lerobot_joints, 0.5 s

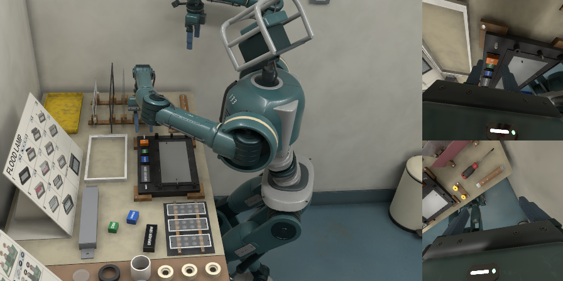R joints -6 120 24 101 -57 99 -158, 363 -399 310, 0 0 -100, 0 -100 0, 110. L joints 93 -12 -100 56 -82 105 -4, 455 -49 89, -13 35 -93, -95 -32 1, 41. Torso joints 305. Base. Camera -35 1341 1124, 13 -80 -59, -97 -21 7
{"right_j1.pos": -5.7, "right_j2.pos": 119.8, "right_j3.pos": 24.3, "right_j4.pos": 101.2, "right_j5.pos": -57.0, "right_j6.pos": 99.4, "right_j7.pos": -157.9, "right_grip.pos": 100, "left_j1.pos": 93.3, "left_j2.pos": -12.0, "left_j3.pos": -99.7, "left_j4.pos": 56.2, "left_j5.pos": -82.4, "left_j6.pos": 105.3, "left_j7.pos": -4.2, "left_grip.pos": 37, "t1.pos": 304.7, "forward.pos": 0.0, "left.pos": 0.0, "turn_left.pos": 0.0}

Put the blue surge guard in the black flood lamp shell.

{"right_j1.pos": -5.7, "right_j2.pos": 119.8, "right_j3.pos": 24.3, "right_j4.pos": 101.2, "right_j5.pos": -57.0, "right_j6.pos": 99.4, "right_j7.pos": -157.9, "right_grip.pos": 100, "left_j1.pos": 93.5, "left_j2.pos": -12.1, "left_j3.pos": -99.6, "left_j4.pos": 56.1, "left_j5.pos": -82.3, "left_j6.pos": 105.4, "left_j7.pos": -4.3, "left_grip.pos": 37, "t1.pos": 304.7, "forward.pos": -0.1, "left.pos": 0.0, "turn_left.pos": 0.0}
